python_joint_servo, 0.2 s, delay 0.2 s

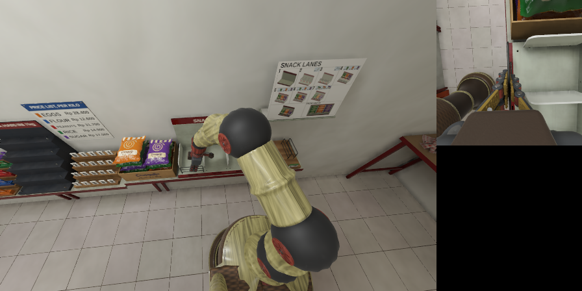R joints -26 9 44 91 26 31 -85, 498 298 972, 0 25 -97, 100 -1 0, 3. Torso joints 306. Base. Head -6 53. Camera 51 188 1789, 60 -6 -80, -10 -100 0
arm.servo_j([-0.453, 0.165, 0.776, 1.584, 0.448, 0.545, -1.487])
arm.gripper.move(0.003)
torso.move(0.306)
base.move(0.000, 0.000, 0.000)
head.move(-0.099, 0.921)

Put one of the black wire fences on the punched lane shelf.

arm.servo_j([-0.462, 0.249, 0.785, 1.507, 0.474, 0.519, -1.502])
arm.gripper.move(0.000)
